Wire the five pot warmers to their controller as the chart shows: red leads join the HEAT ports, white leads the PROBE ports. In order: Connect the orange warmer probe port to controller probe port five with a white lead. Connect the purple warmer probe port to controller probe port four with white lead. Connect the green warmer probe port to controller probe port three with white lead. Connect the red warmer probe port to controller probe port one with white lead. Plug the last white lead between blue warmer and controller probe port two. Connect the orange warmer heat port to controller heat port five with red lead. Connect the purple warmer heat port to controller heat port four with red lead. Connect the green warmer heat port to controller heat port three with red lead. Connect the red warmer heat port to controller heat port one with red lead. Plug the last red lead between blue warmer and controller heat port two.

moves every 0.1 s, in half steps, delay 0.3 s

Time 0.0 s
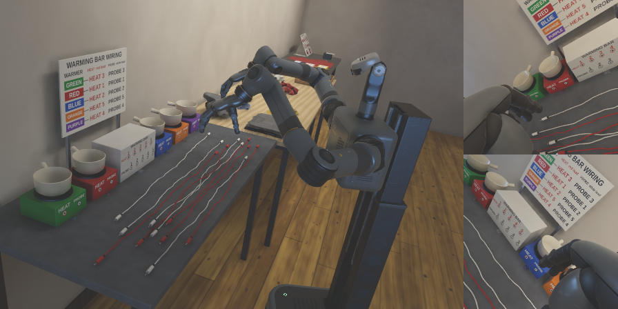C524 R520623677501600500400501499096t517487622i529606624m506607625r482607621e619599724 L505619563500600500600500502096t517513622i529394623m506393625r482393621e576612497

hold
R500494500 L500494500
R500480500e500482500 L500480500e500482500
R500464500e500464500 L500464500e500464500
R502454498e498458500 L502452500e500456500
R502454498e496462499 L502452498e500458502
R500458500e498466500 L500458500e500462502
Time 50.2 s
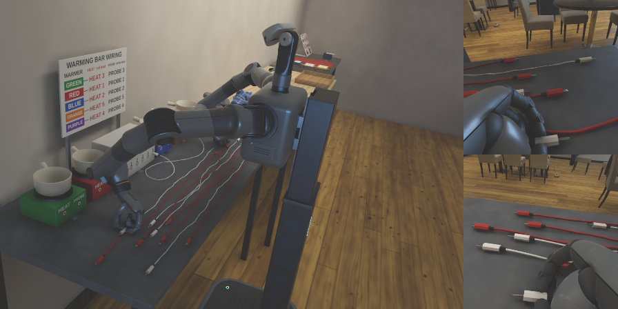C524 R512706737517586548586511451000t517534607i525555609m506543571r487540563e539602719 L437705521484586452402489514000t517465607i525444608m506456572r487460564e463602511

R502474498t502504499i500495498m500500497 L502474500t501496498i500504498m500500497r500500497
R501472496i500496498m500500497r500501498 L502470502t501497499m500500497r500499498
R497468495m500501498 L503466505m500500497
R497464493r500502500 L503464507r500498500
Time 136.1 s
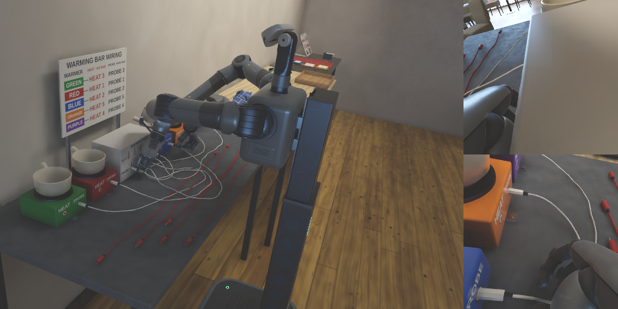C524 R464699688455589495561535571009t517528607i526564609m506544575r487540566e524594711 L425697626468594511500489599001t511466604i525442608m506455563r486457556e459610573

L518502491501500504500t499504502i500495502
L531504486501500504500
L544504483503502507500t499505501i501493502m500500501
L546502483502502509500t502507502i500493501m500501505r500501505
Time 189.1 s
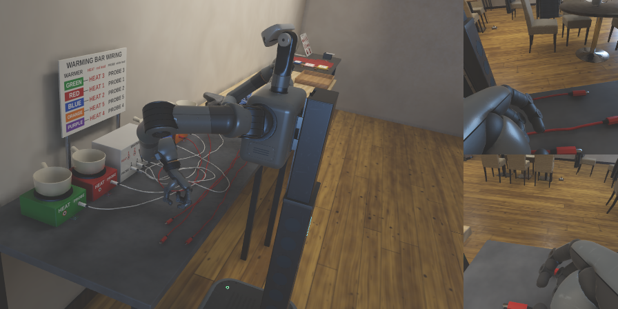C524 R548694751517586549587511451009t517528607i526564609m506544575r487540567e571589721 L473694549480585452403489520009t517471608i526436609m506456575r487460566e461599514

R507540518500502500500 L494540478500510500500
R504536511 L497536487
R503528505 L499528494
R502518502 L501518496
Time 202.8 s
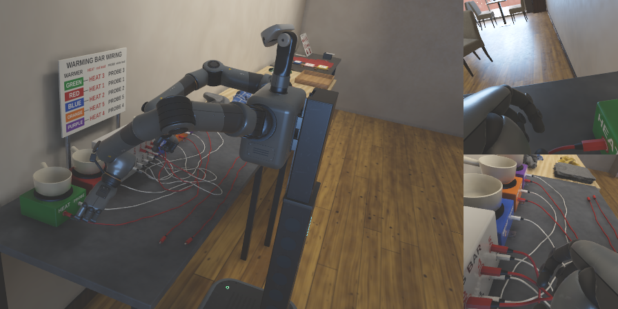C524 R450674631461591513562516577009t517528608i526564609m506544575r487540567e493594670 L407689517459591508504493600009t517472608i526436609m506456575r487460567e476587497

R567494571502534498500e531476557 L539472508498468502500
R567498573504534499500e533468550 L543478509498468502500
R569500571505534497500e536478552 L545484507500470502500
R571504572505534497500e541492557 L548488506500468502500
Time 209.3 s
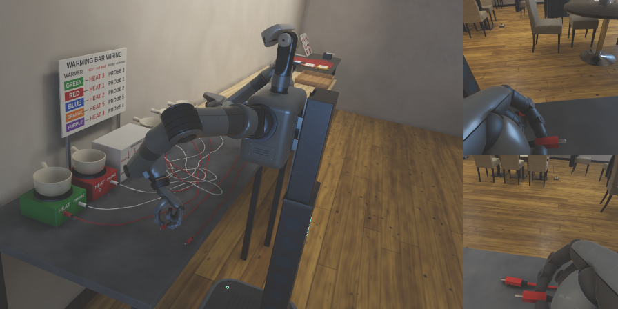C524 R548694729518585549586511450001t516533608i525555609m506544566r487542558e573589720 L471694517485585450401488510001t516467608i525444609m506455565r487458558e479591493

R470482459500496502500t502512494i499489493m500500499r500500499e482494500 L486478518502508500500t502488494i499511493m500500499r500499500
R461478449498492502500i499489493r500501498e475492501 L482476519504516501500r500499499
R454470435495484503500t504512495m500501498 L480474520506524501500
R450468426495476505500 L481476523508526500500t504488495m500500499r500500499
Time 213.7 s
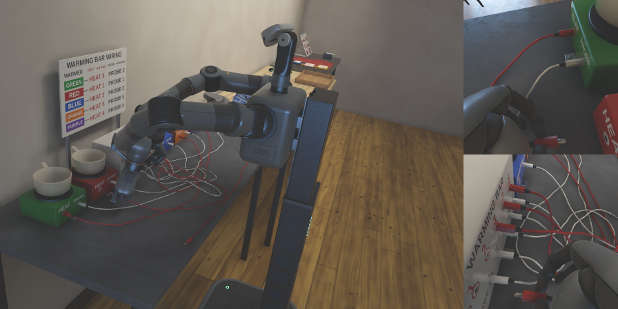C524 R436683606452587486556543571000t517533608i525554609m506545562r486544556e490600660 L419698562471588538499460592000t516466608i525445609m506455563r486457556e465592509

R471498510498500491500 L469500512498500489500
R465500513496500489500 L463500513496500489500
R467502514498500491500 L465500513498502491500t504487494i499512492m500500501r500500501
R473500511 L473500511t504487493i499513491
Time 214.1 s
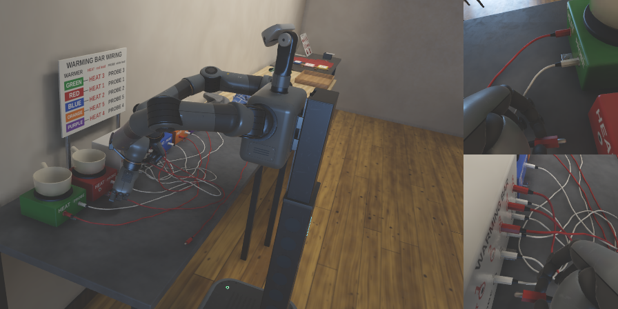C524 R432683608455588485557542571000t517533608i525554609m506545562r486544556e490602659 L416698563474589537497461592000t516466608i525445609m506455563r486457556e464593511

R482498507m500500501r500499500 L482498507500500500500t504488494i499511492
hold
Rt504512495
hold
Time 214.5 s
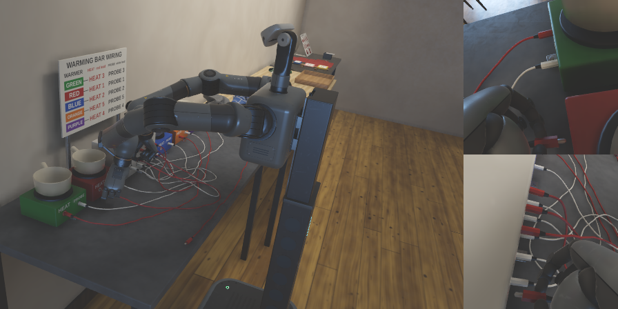C524 R426683610459590484559540570000t517533608i525554609m506545562r486543556e489604656 L410698565478590537496462592000t516466608i525445609m506455563r486457557e461595515

L500500500
hold
R498500502500496502500 L498500502
R497500504499492504500 L495500503500502500500
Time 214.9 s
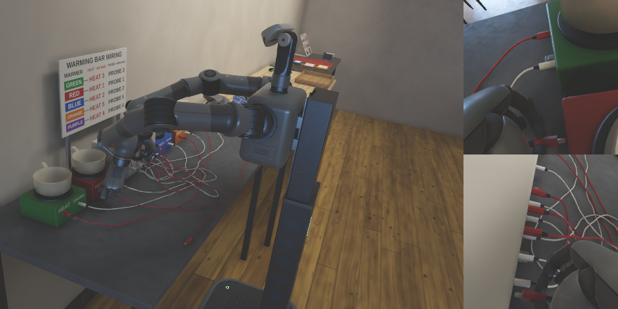C524 R426683610458589484559540570000t517533608i525554609m506545563r486543556e489604656 L409698565477590537497462592000t516466608i525445609m506455563r486457557e461595515

R495498503 L495500503
R493498503 L493500503
R494500501 L493500503
R491500502t504513494i499487491 L491500504i499512492
R487500503t505516493i499485489 L488500508t504485492i499515490
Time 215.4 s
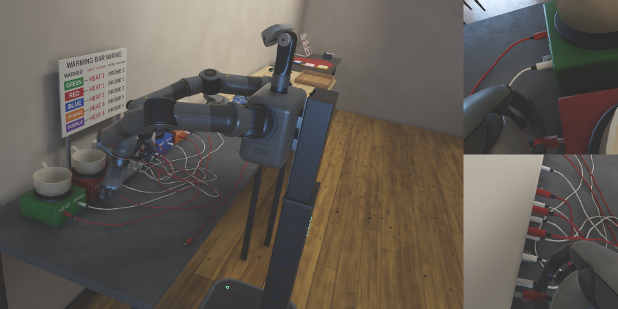C524 R425683610457589482556541572000t517533608i525554609m506545563r486543556e489603657 L408698566478590537497462592000t516466607i525445609m506455563r486457557e461595516

R485500503t505518491i499483487 L488500510t505483491i499517488
Rt506520490i499481485 L488500508t506481489i499519486
R489500502t506522488i499479483 Lt506479488i498521484
Rt506524486i498477480 Lt506477486i498522482
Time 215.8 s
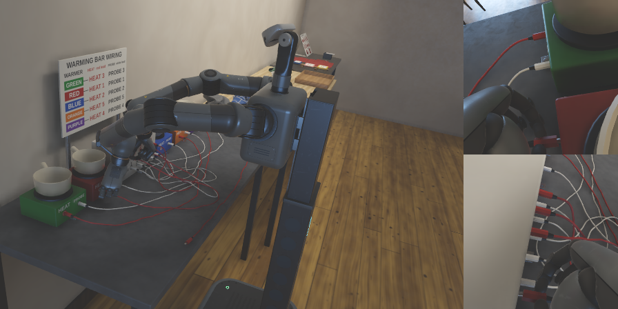C524 R424683610458589482556541572000t517534608i525555609m506545563r486543556e489604656 L408698566478590537497462592000t516465607i525445609m506455563r486457557e461596517

hold
R489500502i498477481 L491500506
R485500503t507523487 L486498507t507478487
R480500506 L482498511
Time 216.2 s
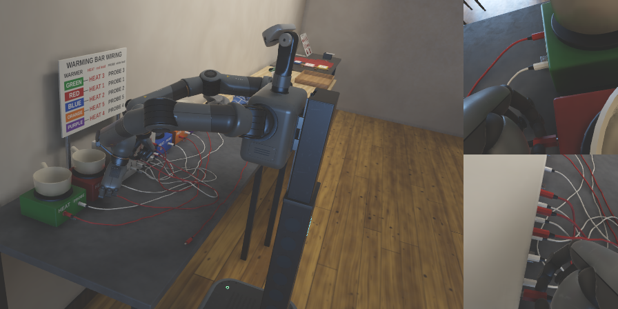C524 R424683610458589482556541572000t516535607i525555609m506545563r486543556e489604656 L407698566478590536497462592000t515464607i525445609m506455563r486457557e460596517

R476500507 L479498512
R474500507 L477498514
hold
hold
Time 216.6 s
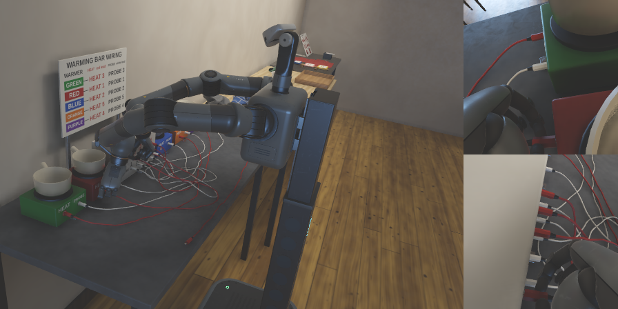C524 R423683611458589482556541572000t516535607i525555609m506545563r486543556e489604655 L407698566478591536497462593000t514464607i525444609m506455563r486457557e460597518

Rt505522486i498477482
hold
R487500503
R498500502 L483500513
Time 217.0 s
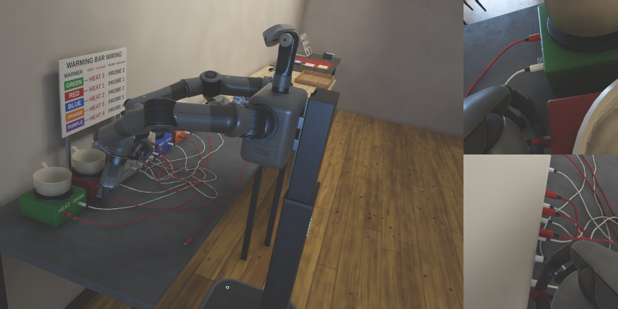C524 R422683611458589482556541572000t516536607i525556609m506545563r486543556e489605655 L406698566478591536496462593000t514464606i525444609m506455563r486457557e460597518

R506502499t504514493i499485490 L481500514
Rt501503499i500497499
Rt500499500i500501500 L483498513
Ri500502500
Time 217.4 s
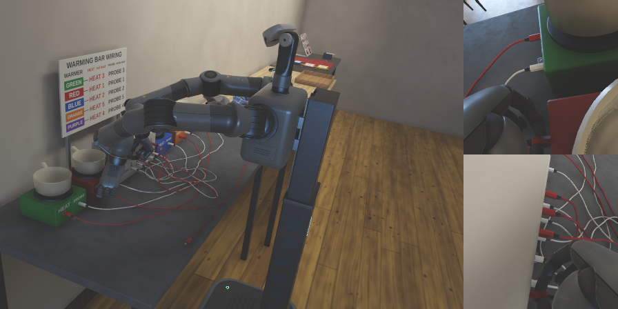C524 R423683611457588483556541572000t515536607i525555610m506545563r486543556e489604656 L406698567478591536496462593000t513463606i525445609m506455563r486457557e460597518

Rt499499499i500502499
Rt500498499i500502499
Rt500497499
Rt500499500i500501500
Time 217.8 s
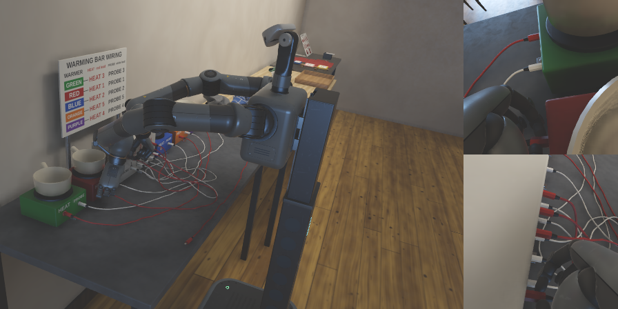C524 R423683611457589482556541572001t515534608i525558610m506545563r486543556e489604656 L405698567478591536496462592000t513463606i525445609m506455563r486457557e460597518

Ri500502500m500499502r500499502
Rt501501501m500499505r500499505
Rt502500501i500501500m500500506r500498506
Rm500500506r500498506
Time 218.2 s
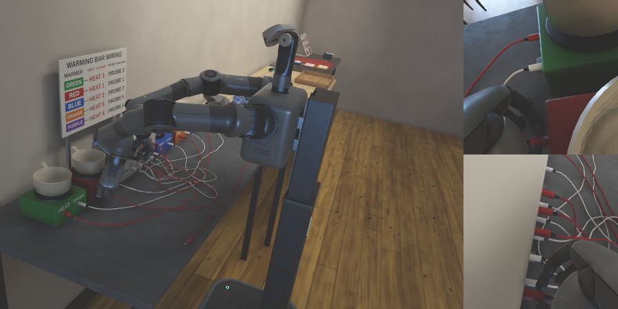C524 R424683610457589482556541572004t515532607i525560609m506545564r486542557e489604656 L405698567478591536496462592000t513463606i525445609m506455563r486457557e460597518

R502502500m500500506r500499505
R515502495502502502500t501500500i500499500m500499505r500500504
R530502492501504504500t501497500i500503500
R541504488501504504500
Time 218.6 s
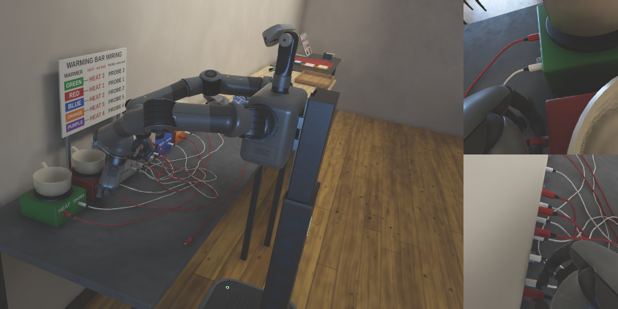C524 R424683610457589482556541572004t516532608i525561609m506544571r487540564e489604656 L405698567478591536496462592000t513463606i525445609m506455563r486457557e460597518

R542504486501504504500t500497500
R533504488501502504500
R522502492502502502500
hold
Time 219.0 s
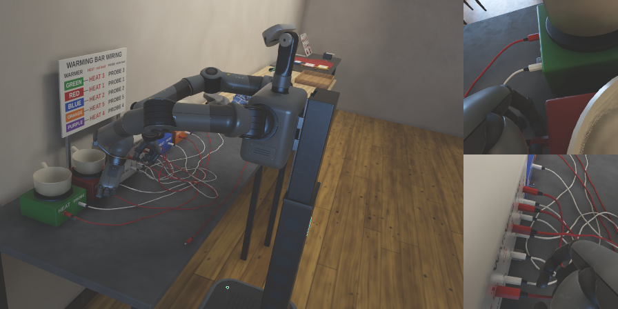C524 R433683607453587485556543571008t517529608i525564609m506543574r487540566e490601659 L405698567478591536496462593000t513463606i525445609m506455563r486457557e460597518

hold
hold
hold
hold
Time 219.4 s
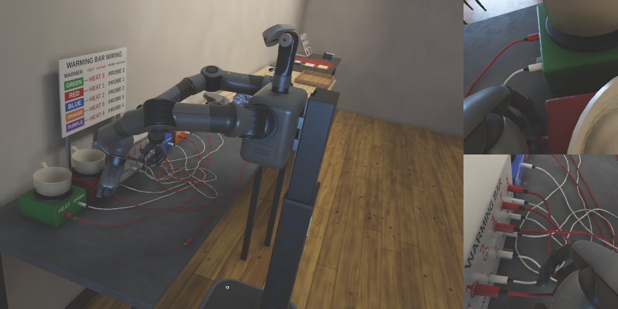C524 R436683606451586486556543571008t517529608i525564609m506543574r487540566e490600659 L405698567478591536496462592000t513463606i525444609m506455563r486457557e460597518

R495504503
R493506505
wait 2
R495502503
hold
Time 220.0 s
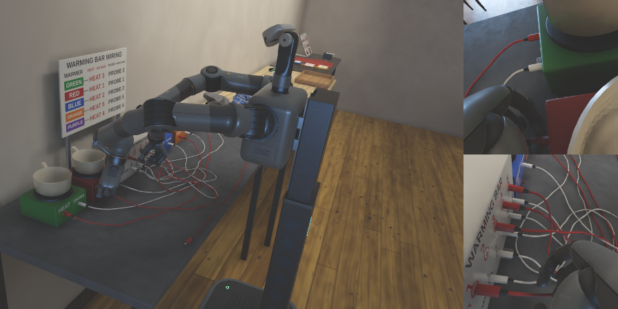C524 R436683606452586486556543571008t517529608i525564609m506543574r487540566e490601659 L405698567478591536496462592000t513463606i525445609m506455563r486457557e460597518

hold
L481498514
L480496516
L478496516
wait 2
L489498504
L499500496t507484492i499518488e503490495
L499500496t502494498i499507497
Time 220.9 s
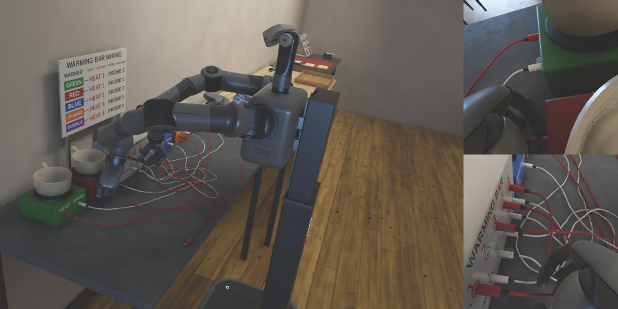C524 R436683606452586486556543571008t517529608i525564609m506543574r487540566e490601659 L405698567478591536496462593000t512463606i525444609m506455563r486457557e460597519

L498500498t500500499i500499500
R500500498 Lt500501500
L498502500t500502500i500498500
Li500498500
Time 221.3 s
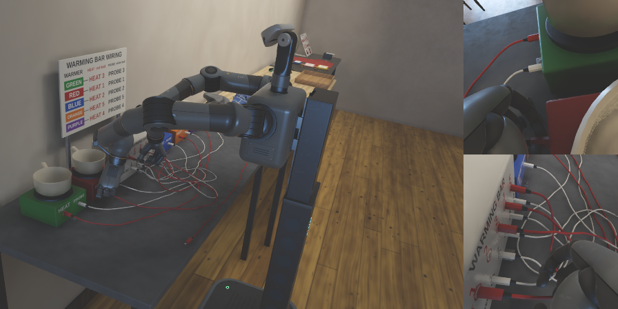C524 R435684607452586486556543571008t517529608i525564609m506543574r487540566e490601660 L405698566478590537497462592000t512464606i525444609m506455563r486457557e460595518

Lt501502500i500497500
L500500498t501502499
L500500498i500499500
hold
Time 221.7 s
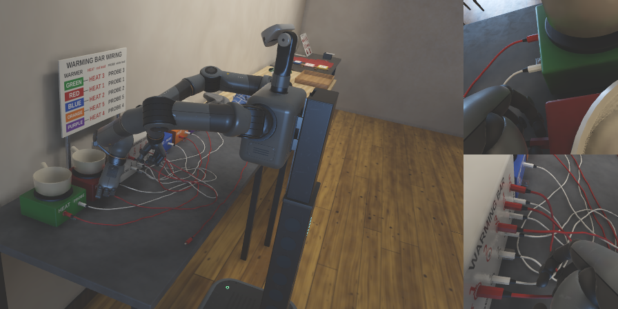C524 R435684607452586486556543571008t517529608i525564609m506543574r487540566e490601659 L405698566478590537497462592003t512467606i525441609m506455563r486457557e460596518

L502500500
L511500496500500502500
R500500502 L524500493501500504500t500499500
L537500489503498505500
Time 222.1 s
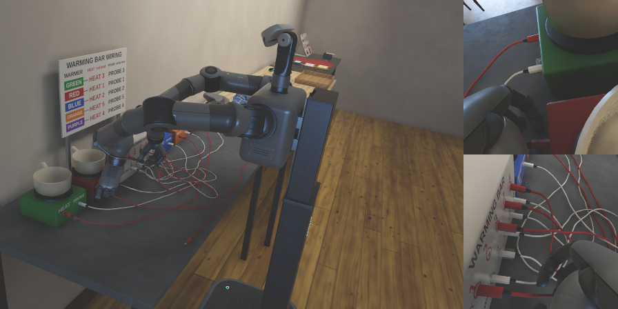C524 R435684606452586486556543571008t517529608i525564609m506543574r487540566e490601659 L405698566478590537497462592004t512468605i525440609m506455563r486457557e460596517

L543498488503498507500t501502501i500496500m500500502r500501501
L541498488501500506500t503503502m500501505r500501505
L537500489501500504500t504503502m500502507r500502506
L530500492501500504500m500501507r500502507
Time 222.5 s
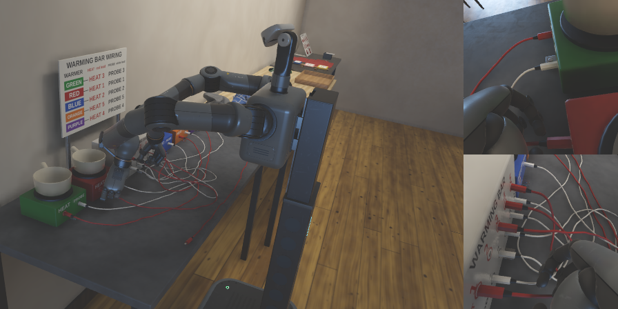C524 R435684607452586486556543571008t517529608i525564609m506543574r487540566e490601659 L412698564474589538498460592004t512468606i525439609m506455564r486457557e463593513

L522498494502500502500m500500506r500501505
L513498497t501501500
L504500499r500500502
Lm500500501
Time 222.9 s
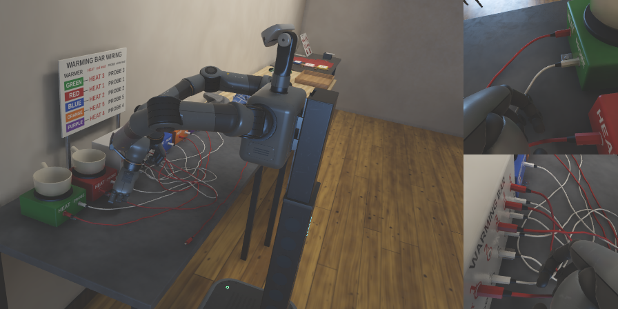C524 R435684607452586486556543571008t517529608i525564609m506543574r487540566e490601659 L419698562471587539500459591008t516471607i525436609m506457572r487460565e465592509

hold
R502496500 L500498500
R507484504 L503488496
R516468509 L506476491
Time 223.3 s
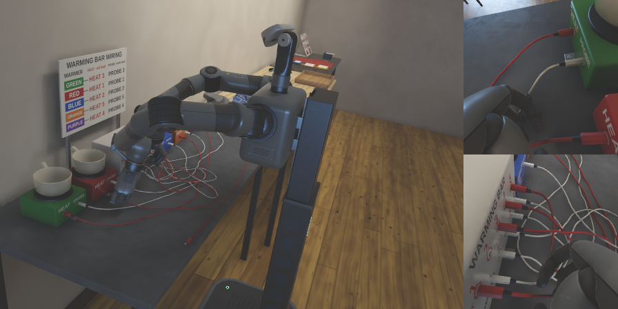C524 R435684607452586486556543571008t517529608i525564609m506543574r487540566e490601659 L419698562471587539499459591008t517471607i525436609m506456574r487460567e466592508

R530460522500504498500 L511466486
R542458535502508498500 L518462483500498502500
R555466552505516497500 L524460482496490501500
R566476565505522495500 L532462484494482499500
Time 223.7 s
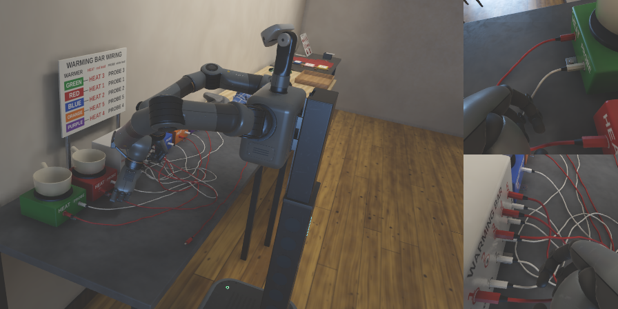C524 R440677610452587487558542570009t517529608i525564609m506543574r487540566e491597664 L421692559471587539499459591008t517471607i525436609m506456575r487460567e468589505

R571486572506526493500 L536468485494476499500
R572492576506528493500 L540470486492472498500
R573496574506528493500 L544476486492472498500e504488503
R573498574508528491500 L544480486492472500500
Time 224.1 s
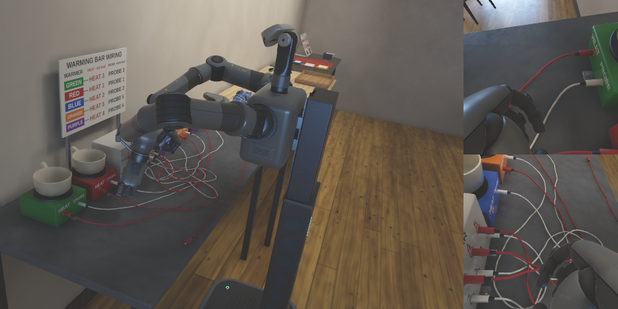C524 R452672623453588496568539562009t517529608i525564609m506543574r487540566e495591677 L427685556466588532488462592008t517471607i525436609m506456575r487460567e472586501

R572500576508528491500 L546484485492472498500
R573504574506528493500 L546488485492472498500
R573508574506528493500 L546492483490472498500
R572510576507528493500 L546494483490472498500
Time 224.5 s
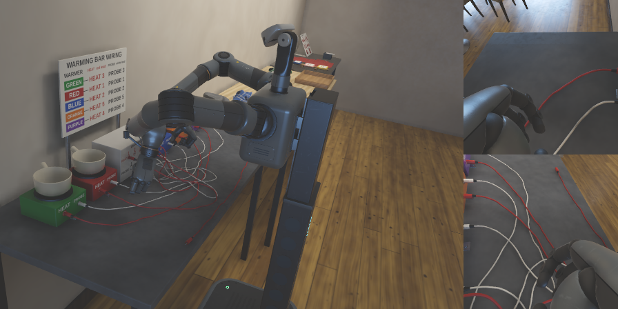C524 R470671641458590511582532547009t517529608i525564609m506543574r487540566e503588690 L438680552461590518466468589009t517471607i525436609m506456575r487460567e474583500

R573512574507528493500e551492549 L546498483492472498500
R573514574507528493500 L547502481492472498500
R573514572506526491500 L545504479492472498500
R573516572506526491500 L545506481492472498500
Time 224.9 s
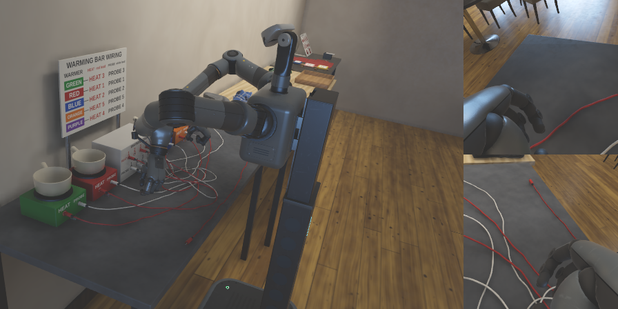C524 R485673656464591522591528532009t517529608i525564609m506543574r487540566e514587703 L447679548459591505450473582009t517471607i525436609m506456575r487460567e474584500

R573516574507528493500 L545506481492472498500
R573514574507528493500 L545508481492472500500
R573514572506526493500 L545510481492472500500e498502502
R571514572507526495500 L545510479492472498500
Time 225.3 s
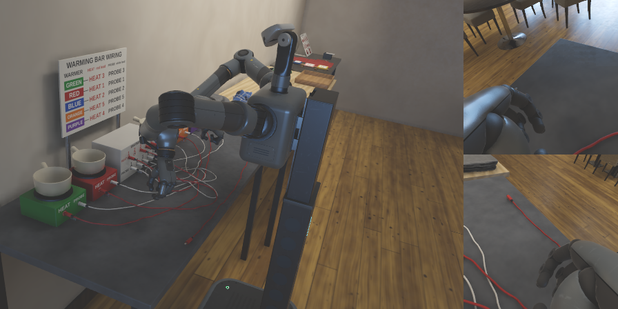C524 R501676672474591532597522514009t517529608i525564609m506543574r487540566e529587713 L457680543460591491433478571009t517471607i525436609m506456575r487460567e474585499

R571514574507528493500 L543510480492472498500
R571514574507528493500 L543510480492472498500
R571514572506526493500 L543512480492474498500
R571514572506526493500 L543514478492474498500
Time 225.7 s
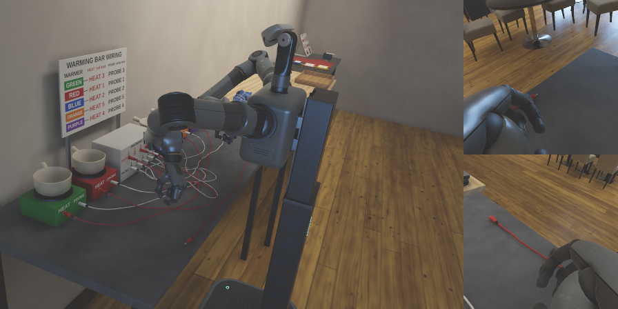C524 R517679689486590541598518495009t517529608i525564609m506543574r487540566e548587719 L467682538464590477419482556009t517471607i525436609m506456575r487460567e474586499

R573516574507526493500 L543516478492472498500
R571516574507526495500 L541516480492470498500
R569520571507526495500 L541518480494472499500
R566526569507526493500 L541518480494472501500
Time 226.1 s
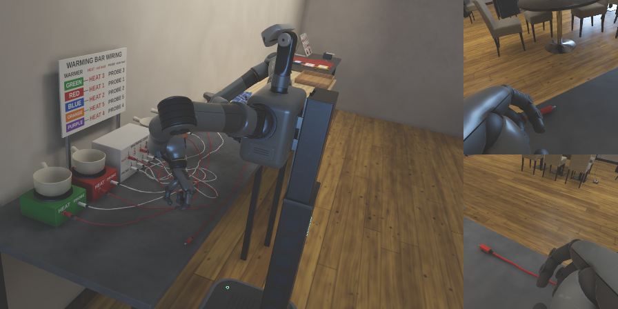C524 R534682705499589546596514476009t517529608i525564609m506543574r487540566e567587720 L477685533471589464409486539009t517471607i525436609m506456575r487460567e475589497

R561528563506524493500 L539520481492472498500
R552526556505520497500 L536522483492474498500
R542524543502510498500 L532520484496482499500
R536522536 L529516486498490500500
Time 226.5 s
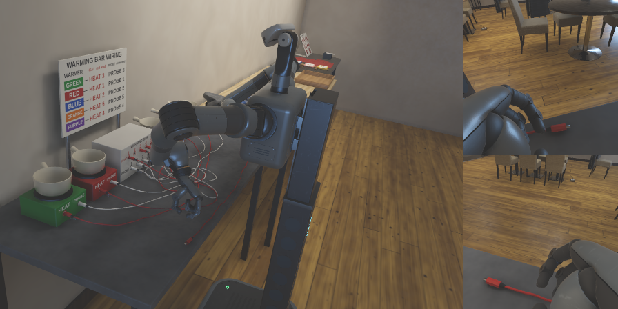C524 R549688720512586549590511458009t517529608i525564609m506543574r487540566e579587719 L486689529480586454403488519009t517471607i525436609m506456575r487460567e477591495

R527518526 L523512486
R519512518 L516510491e500498500
R508506510 L509504496
R502502502
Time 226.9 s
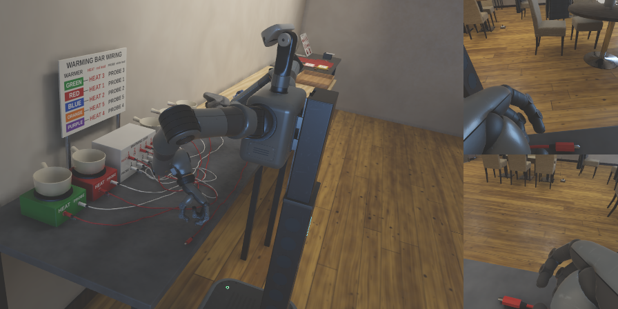C524 R557693728515586549588511454009t517529608i525564609m506543574r487540566e582587718 L493693525484585450401488511009t517471607i525436609m506456575r487460567e478593494

hold
hold
hold
hold
R502498498
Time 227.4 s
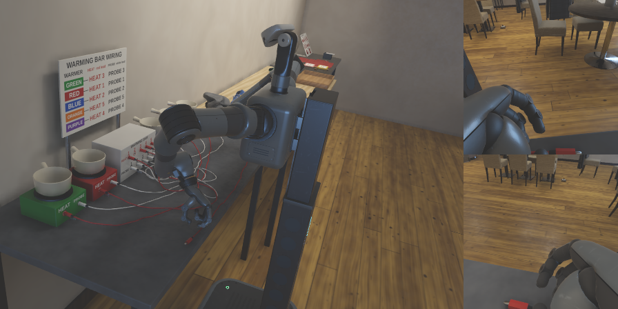C524 R558693729515586549588511454009t517529608i525564609m506543574r487540566e583587717 L494693525485585450401488511009t517471607i525436609m506456575r487460567e478593494

R503498496
hold
hold
R500500502500502500500 L498502498
R502510509500504500500 L498510489500506500500
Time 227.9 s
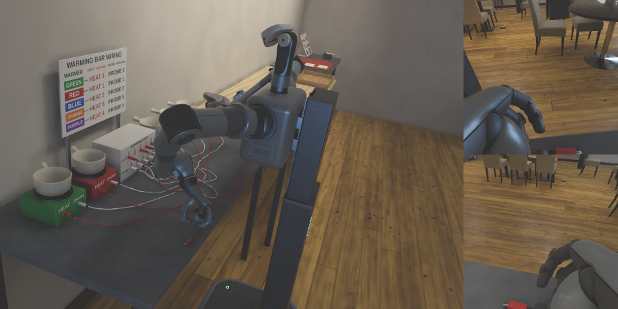C524 R559693729515586549588511454009t517529608i525564609m506543574r487540566e583587717 L494693525485585450401488511009t517471607i525436609m506456575r487460567e478593494

R505520517500506500500 L498518481500514500500
R508530522500510500500 L497530477500520500500
R507538524500510500500 L495538474500522500500
R507540518500506500500 L496538481500516500500e494524501
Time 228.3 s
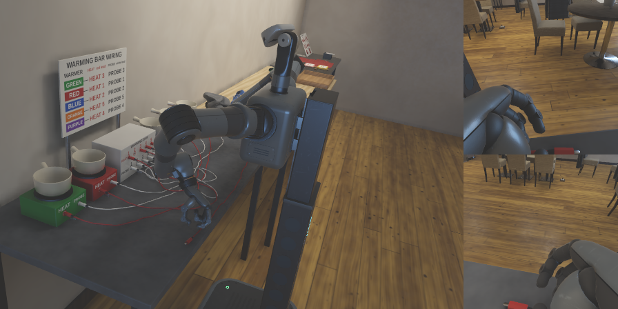C524 R559695730516586549587511453009t517529608i525564609m506543574r487540566e581587718 L493695523483585451402488514009t517471607i525436609m506456575r487460567e478593494

R504536511 L498534487e498528498
R503528505 L499528494e493518503
R502518500 L498520498
R500510500 L498512500
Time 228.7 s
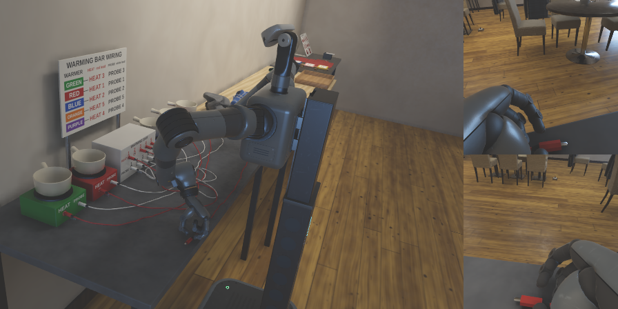C524 R561703735519586548585511448009t517529608i525564609m506543574r487540566e576591720 L492703519477585453404489527009t517471607i525436609m506456575r487460567e476598495

Rt500505500i499494500 L498512500t501495500i500505499
hold
Ri499494500 Lt500496500i499505500
Rt500502500i499494499 Li500504500
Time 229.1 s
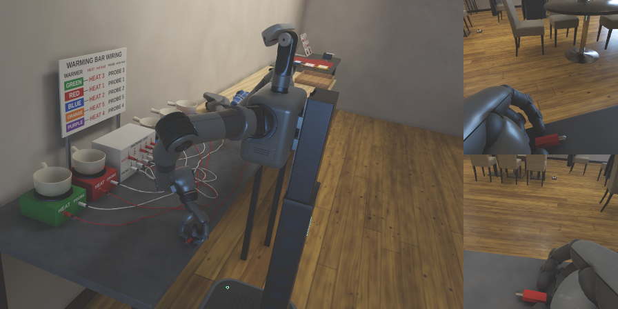C524 R561705735519586547584510447007t517530608i525563609m506543574r487540565e574591721 L493705518478586455404490527007t517471607i525437609m506456575r487461565e476599495

Rt500499499i500498498 Lt500503500i500500501
Rt501503498i500495497m500500499r500501499 Lt500499499i500503498r500499501
Rt501507497i499492496m500500497r500500497 Lt500495498i499506497m500500497r500499499
Ri499492496 Lt501492497i500508496r500500497
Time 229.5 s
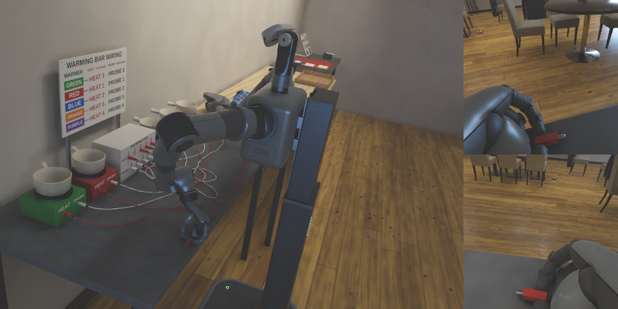C524 R561705735519586547584510447001t517533608i525557610m506543574r487540565e574591720 L493705518478587455404490527002t518467607i525442609m506456575r487461565e476599494

R498502502t501508497m500500497r500500497 L496504501m500500497r500500497
R495492503m500500497r500500497 L494494501t501493498m500500497r500500497
R495482503m500500497r500500497 L494486501m500500497r500500497
R500476500t502505499i500495498m500500497r500500497 L498480500t501494498m500500497r500500497
